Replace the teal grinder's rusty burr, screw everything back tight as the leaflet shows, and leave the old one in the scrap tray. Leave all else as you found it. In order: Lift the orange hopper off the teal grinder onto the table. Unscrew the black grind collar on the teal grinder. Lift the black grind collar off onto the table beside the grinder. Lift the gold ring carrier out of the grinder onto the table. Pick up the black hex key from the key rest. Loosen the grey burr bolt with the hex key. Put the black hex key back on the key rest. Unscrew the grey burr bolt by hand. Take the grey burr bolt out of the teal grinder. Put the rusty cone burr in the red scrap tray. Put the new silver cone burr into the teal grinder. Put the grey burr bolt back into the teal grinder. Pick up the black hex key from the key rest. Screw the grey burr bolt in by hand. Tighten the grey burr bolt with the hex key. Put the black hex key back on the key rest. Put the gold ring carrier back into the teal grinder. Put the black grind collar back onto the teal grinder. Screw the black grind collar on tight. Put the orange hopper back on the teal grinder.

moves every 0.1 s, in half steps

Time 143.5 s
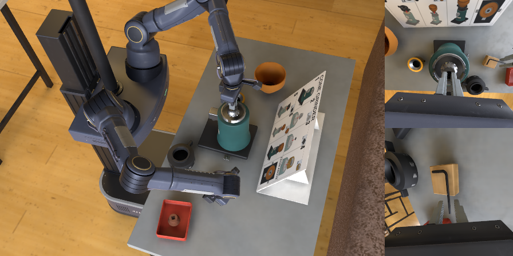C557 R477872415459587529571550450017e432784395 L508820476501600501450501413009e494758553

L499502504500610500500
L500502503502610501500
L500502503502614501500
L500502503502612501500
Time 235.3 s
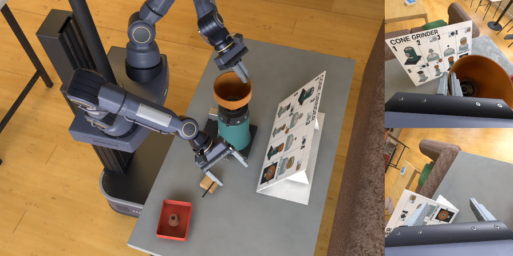C557 R505812404561571465421551465094e406725432 L522795485550570449429500430006e477742591

hold
hold
L498498499
L500502497
L498506499
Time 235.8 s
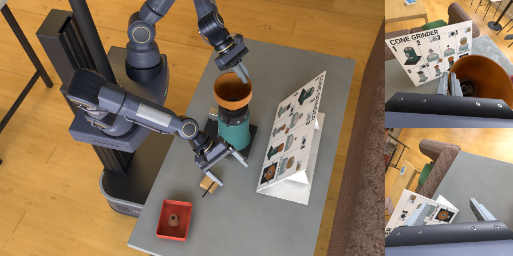C557 R505812404561571465421550465094e406725432 L522795485550570449429500430006e477742591

L497508500
L499508502
L499508502
L499510502
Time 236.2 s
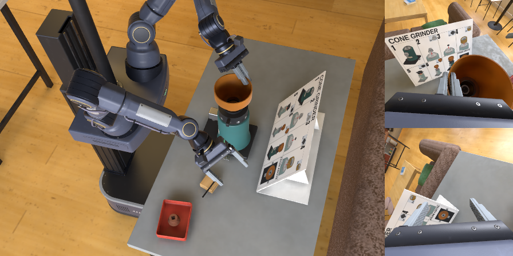C557 R505812404561571465421551465094e406725432 L522797485550570449429500430006e478742590

L497510500
L497510500
L496508502
hold
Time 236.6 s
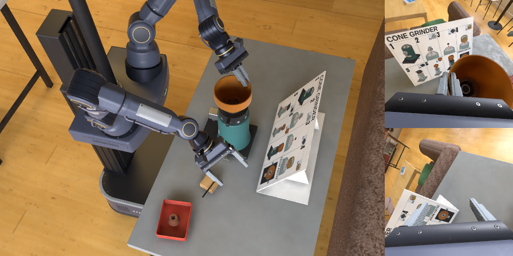C557 R505812404561571465421550465094e406725432 L522800485550570449429500430006e478743590

L499500502
hold
hold
L499498502500500500526
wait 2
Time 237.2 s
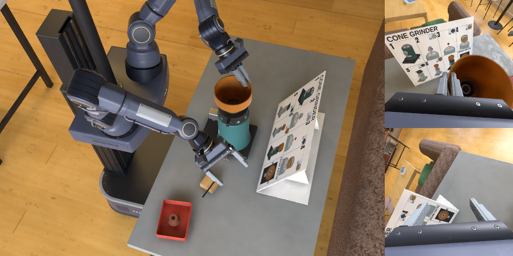C557 R505812404561571465421551465094e406725432 L522800485550570449428500430014e479743590

hold
L497500500
hold
L496498502
L495490506
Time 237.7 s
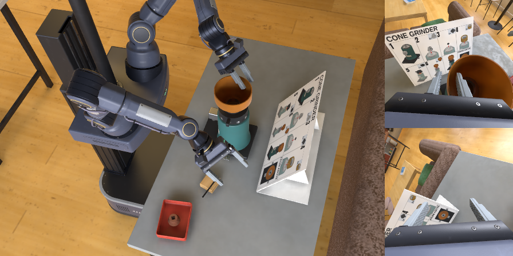C557 R505812404561571465421550465094e406725432 L522800485550570449429500430032e479743590

L491480511
L483464517
L475452524500500500540
L473442535498498499540
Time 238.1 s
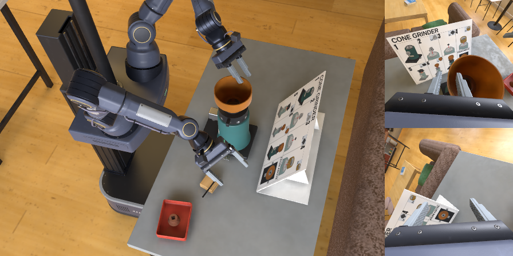C557 R505812404561571465421551465094e406725432 L519793488550570449429500430032e473739593

L476440548500496497540e442476538
L488450568498490496540
L499464588494486495540
L508478593494484495531
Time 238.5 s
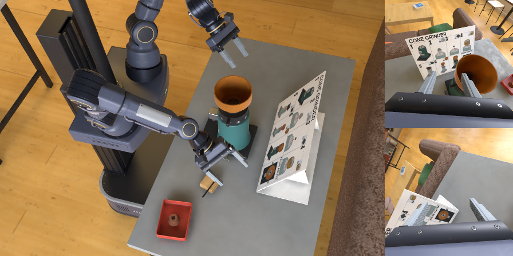C557 R505812404561571465421551465094e406725432 L517783501555568451433500426063e458734603

L509484586495484493500e421488538
L509490565497486495500e447498529
L504496542e471502520
L502496520498496499500e487502510
